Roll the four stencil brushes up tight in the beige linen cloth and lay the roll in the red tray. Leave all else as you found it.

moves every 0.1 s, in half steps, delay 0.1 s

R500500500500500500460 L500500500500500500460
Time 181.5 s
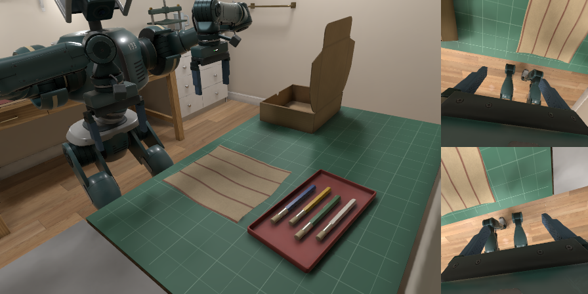C529 R434578406500600500431500427110e367534375 L489568464500600501432501427110e514525534

R508504488500518500460 L500504506500500500460
R519510471500544500460 L500510511500500500460
R527516459500564500460 L504516517500500500460
R528516458500570500466 L502516518500500500460
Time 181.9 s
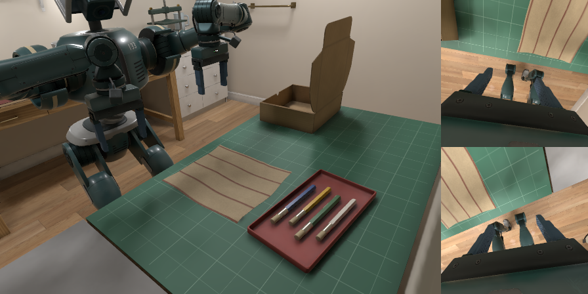C529 R436579402500600500418500443083e367535375 L489570465500600501432500427084e514525535

R528514458500570500500 L502516518500500500460
R528516458500570500500 L502516518500500500460
R529516456500570500500e517498502 L502516518500500500464
R529516456499570499500e514496502 L502514518
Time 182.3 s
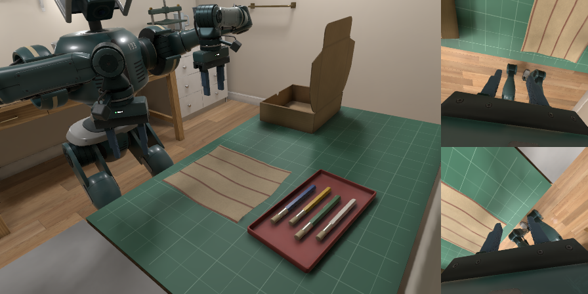C529 R442583393500600500401500490054e370536375 L489573469500600501432500427048e515527539

R529514456499570499500 L502514518
R529516456500570500500 L502516518
R529516456500570500500 L502516518
R528516455499568499500 L502516518
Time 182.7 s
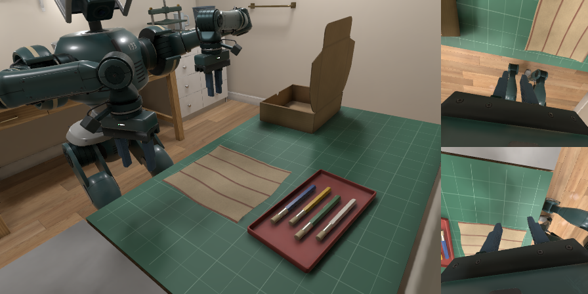C529 R448586383500600500408499540054e374536376 L490576473500600501432500427026e515530543

R528516458499568499500 L502516518
R528516458500570500500 L502516518
R529516456500570500500 L502516518499500499500
R529514456500570500500 L502516518
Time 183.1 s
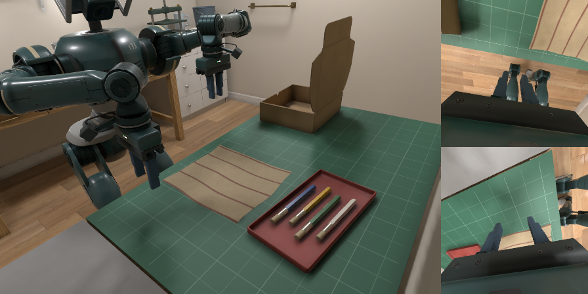C529 R454589374500600500439500579054e379537376 L490579477500600501432500427026e515532547

R521510468499552499500 L502512515
R509506484499526499500
R501502496
hold
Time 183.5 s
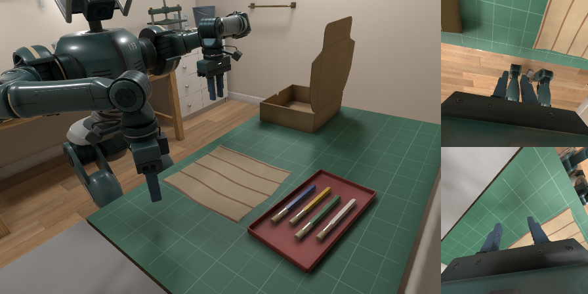C529 R457591369500600500466500594054e383539377 L490581479500600500432500427026e515534551

hold
B503500505
B512499517
B524498534
B536498549
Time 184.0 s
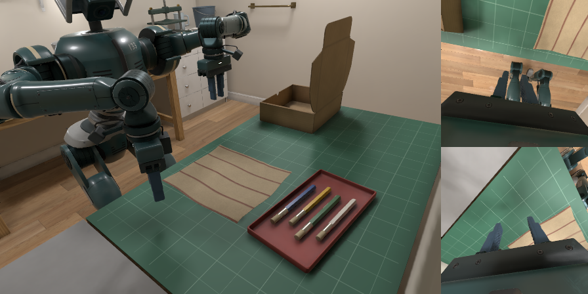C529 R461591369501600500464501593054e387539376 L492581480501600500433500425026e515533552

B544498561
B549498568
B550498571
B549499569
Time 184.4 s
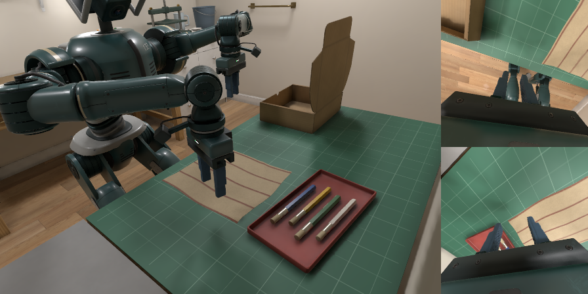C529 R494591370500600500449500586054e419539365 L506581485501600500447500415026e517533559

B543499561
B535498549
B524498535
B512499517
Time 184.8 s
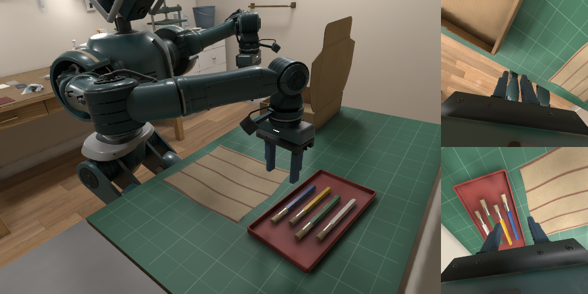C529 R530591378500600500434500575054e458539360 L521581493500600500463500407026e519533569

L498498501500500500500
hold
hold
hold
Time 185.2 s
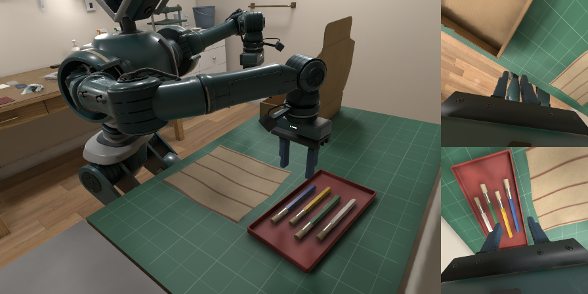C529 R535591380500600500432500573054e464539359 L523581495500600500465500406026e519533570

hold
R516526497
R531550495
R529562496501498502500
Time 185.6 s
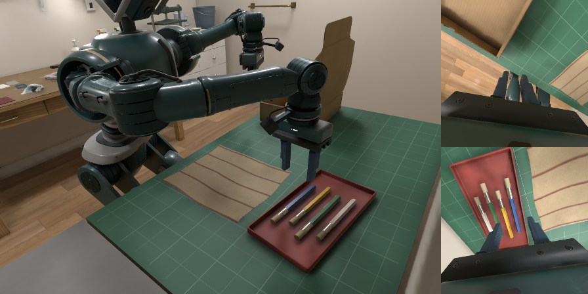C529 R537595380500600500432500573054e464539360 L523581495500600500465500406026e519533570

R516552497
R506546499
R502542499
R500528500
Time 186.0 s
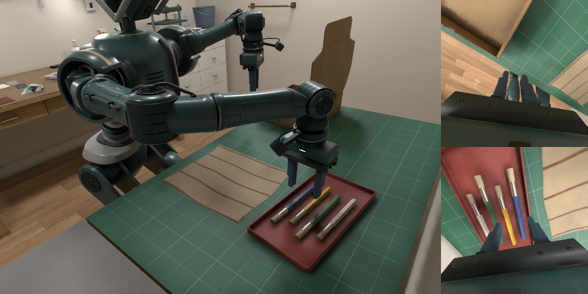C529 R540605379500600500431500573054e468545362 L524581495500600500465500406026e519533570

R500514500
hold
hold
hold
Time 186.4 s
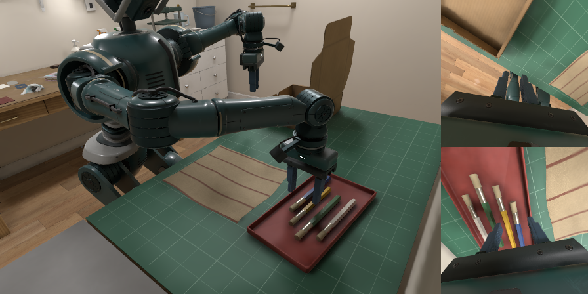C529 R540608379500600500431500573054e468547362 L524581495500600500465500406026e519533570

hold
R524500524500500500474
R549500548
R560500563500502500500
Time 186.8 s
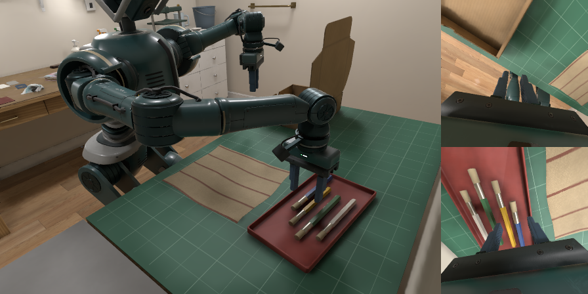C529 R544608382500600500431500573049e470547364 L523581495500600500465500406026e519533570

R559500561
R559498561
R555496556
R535498537
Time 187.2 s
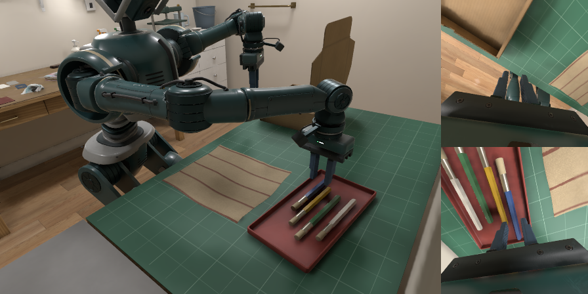C529 R556608395500600500432500574028e482548378 L524581495500600500465500406026e519533570

R513502514
hold
hold
hold
R504510498
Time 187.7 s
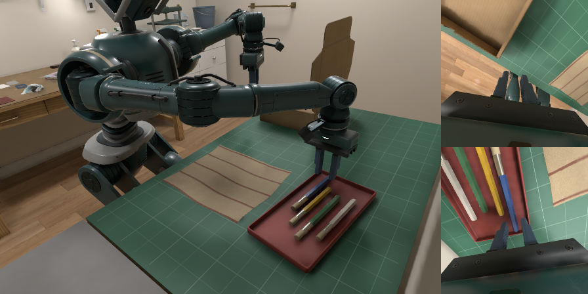C529 R559608398500600500432500573028e486548385 L524581495500600500465500406026e519533570

R506518499
R504524500
R502524499
R500520500
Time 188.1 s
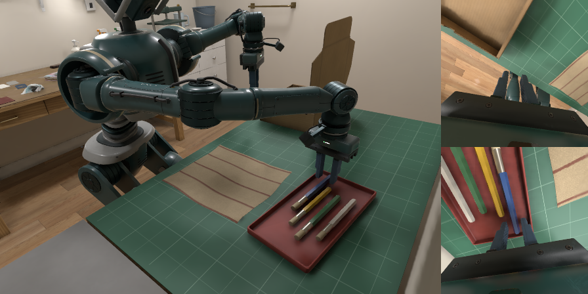C529 R560612398500600500432500573028e486550386 L524581495500600500465500406026e519533570

R500512500500500500482
R500506500
R500504500
hold
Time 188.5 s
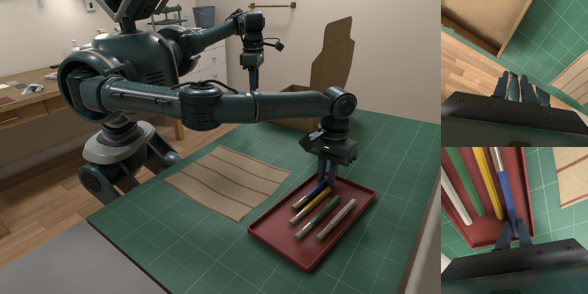C529 R560614397500600500432500573015e486552387 L524581495500600500465500406026e519533570

R497502503
R493502503500500500495
R486500504
R480500496
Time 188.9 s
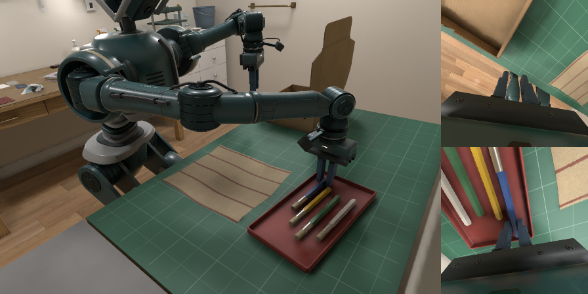C529 R559614398500600500432500573015e486551386 L524581495500600500465500406026e519533570

R476500487
R469500477
R468500473
R472500473
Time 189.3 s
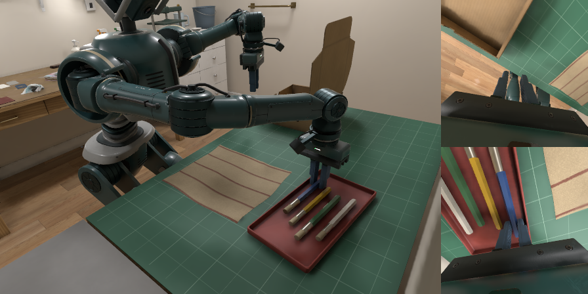C529 R554614395500600500432500573015e482551379 L524581495500600500465500406026e519533570

R479502479500500500510
R488502488500500500507
R493502494
R497498499
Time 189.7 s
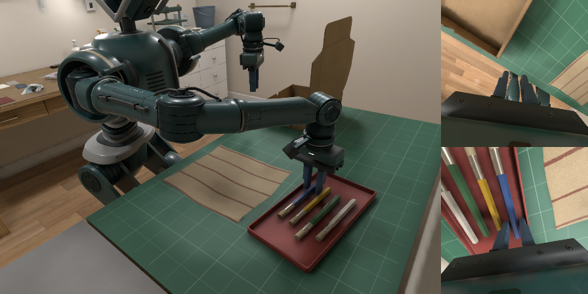C529 R550615391500600500432500573022e478550373 L524581495500600500465500406026e519533570

R500494500
R500482500
R499472498500500500532
R495468489
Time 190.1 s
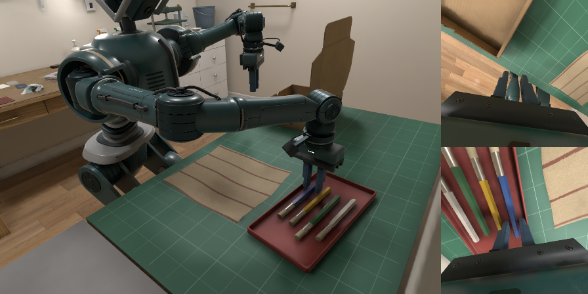C529 R550611391500600500432500574025e478549372 L524581495500600500466500406026e519533570

R490474478
R482484466
R475494456
R471500452
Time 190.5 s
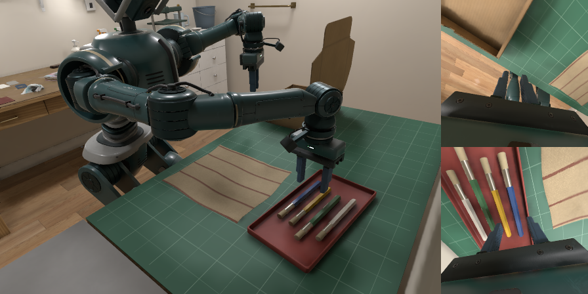C529 R547607386500600500432500574054e475547369 L524581495500600500465500406026e519533570

R473502455
R483504473
R493504490
hold
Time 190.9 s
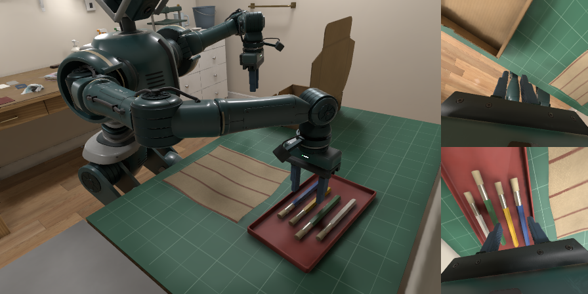C529 R542608379500600500432500574054e469547363 L523581495500600500465500406026e519533570

hold
hold
R501508502
R501520502
R501528502
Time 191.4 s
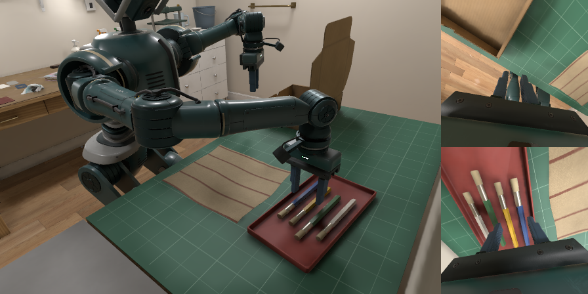C529 R542609379500600500432500574054e469547363 L524581495500600500465500406026e519533570

R501526502
R500520500
R500516500
R502512499
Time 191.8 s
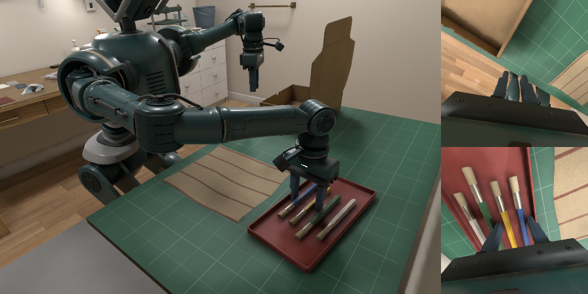C529 R542614379500600500432500574054e470550364 L524581495500600500465500406026e519533570

R500508500
R500508500500500500480
R498506501
hold
